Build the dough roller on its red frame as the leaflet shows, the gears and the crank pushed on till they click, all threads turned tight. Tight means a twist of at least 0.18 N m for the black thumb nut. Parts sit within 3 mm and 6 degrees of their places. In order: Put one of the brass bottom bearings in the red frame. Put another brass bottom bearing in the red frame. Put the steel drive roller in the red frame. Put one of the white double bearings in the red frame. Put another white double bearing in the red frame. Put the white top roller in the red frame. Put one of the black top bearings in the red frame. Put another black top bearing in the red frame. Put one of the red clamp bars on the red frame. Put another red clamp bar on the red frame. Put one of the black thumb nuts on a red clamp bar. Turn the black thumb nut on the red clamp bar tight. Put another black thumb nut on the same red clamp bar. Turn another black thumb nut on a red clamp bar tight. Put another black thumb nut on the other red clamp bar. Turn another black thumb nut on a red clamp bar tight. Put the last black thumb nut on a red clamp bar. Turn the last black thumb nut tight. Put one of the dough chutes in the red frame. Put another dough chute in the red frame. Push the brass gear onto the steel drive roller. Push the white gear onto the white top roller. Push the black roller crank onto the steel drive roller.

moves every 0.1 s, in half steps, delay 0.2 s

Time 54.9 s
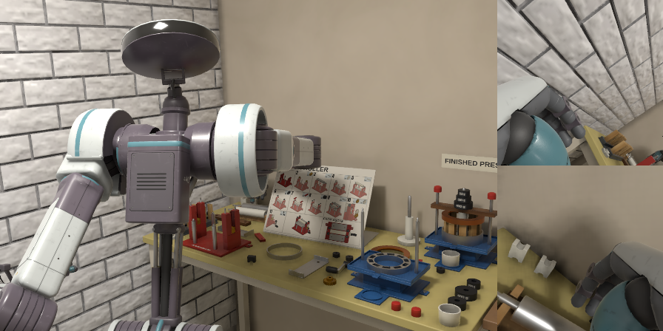C512 R496646777500600500552500585046t521524653i533591655m509591655e540573655 L345645604585505553553504415060t521482653i530402655m506402654e377616465

R496528502
R496540502
R497540501
R498534499
R500520500
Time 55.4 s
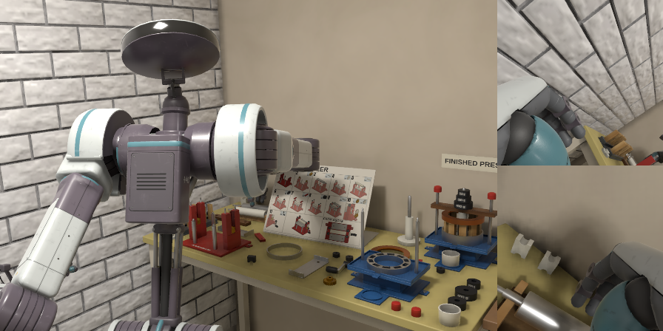C512 R495652777500600500552500585046t521524653i533591655m509591655e538577654 L345645604585505553553503415060t521482653i530402655m506402654e377616465

R500508500
hold
hold
R500502500t500502500i500498500m500498500
Rt500505500i500495500m500495500
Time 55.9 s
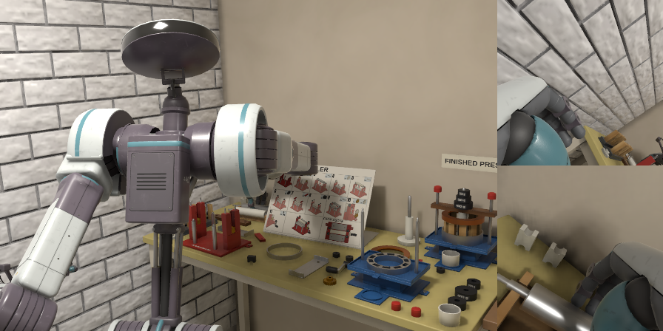C512 R495656777500600500552500585045t521525653i533591655m509591655e537579654 L345645604585505553553504415060t521482653i530402655m506402654e377616465

Rt500505500m500495500
Rt500504500i501500500m501500500
Rt500504500i500501500m500501500
R498500499
Rt500504500
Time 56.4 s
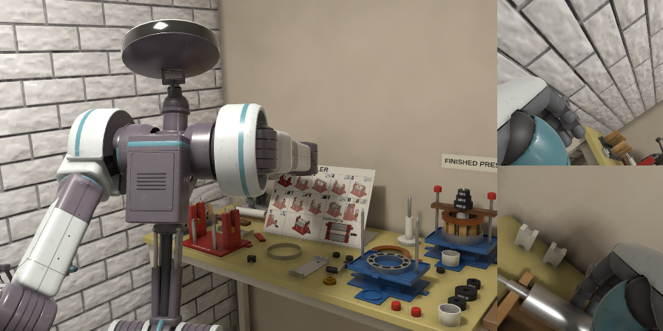C512 R495656777500600500552500585037t522531653i534588655m509589655e537579654 L345645604585505553553504415060t521482653i530402655m506402654e377616465

Rt500504500
hold
Rt500503500
Rt500506498i500495499m500495498
Rt502524492i499486497m500486496
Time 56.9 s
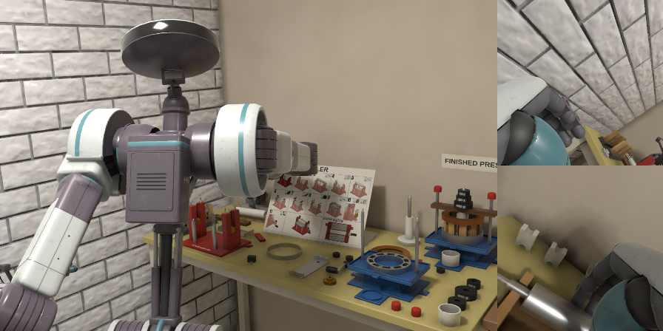C512 R495656777500600500552500585031t522537653i534588655m509588654e537579654 L345645604585505553553504415060t521482653i530402655m506402654e377616465

Rt504538484i498478494m499479492
Rt505542481i497477493m499478492
Rt505542481i497477493m499478492
Ri498476493
hold
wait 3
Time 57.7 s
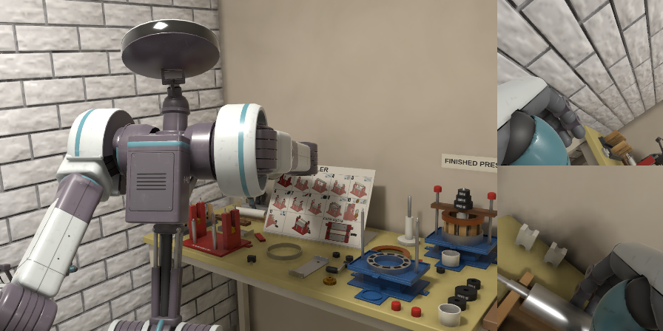C512 R495656777500600500552500585027t522539652i534586655m510587654e537579654 L345645604585505553553504415060t521482653i530402655m506402654e377616465

R498480499e506484501
R498454499500498500500e516470501
R500412500500484500500e534454498
R498396492500468500500t503521490i498488496m499487495e551448489
R494384482500450500500i498487496e570444478
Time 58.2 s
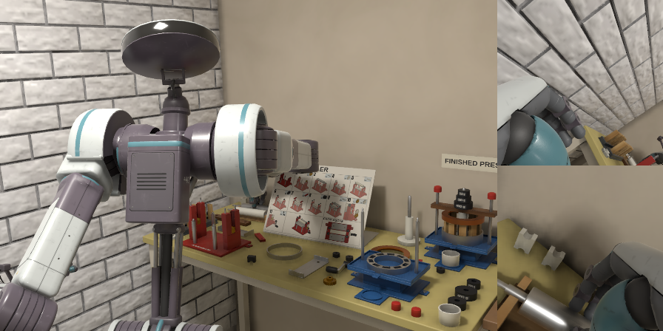C512 R495649777500600500550499587000t523563644i533572651m509571649e541573654 L345645604585505553553504415060t521482653i530402655m506402654e377616465

R488390469499438502500t498477509i501508503m501509505e575450471
R491438473499458502500t498481509i501505503m501506506
R496476491499484502500t498486507i500502502m500503504
Rt500499503i500498501
Rt500504501i500495500m500495500
